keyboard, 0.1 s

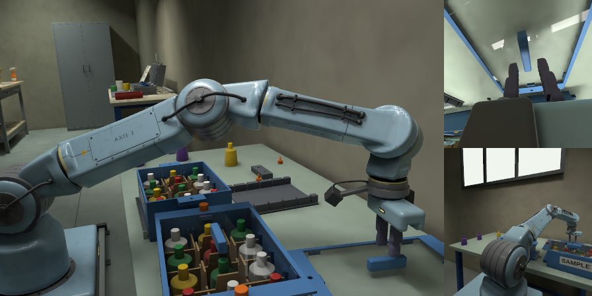R 275 339 608, 0 100 -1, 14 -1 -99, 28. Base. Camera 401, -1 25 97, 100 4 0

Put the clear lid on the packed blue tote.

> f10 s1
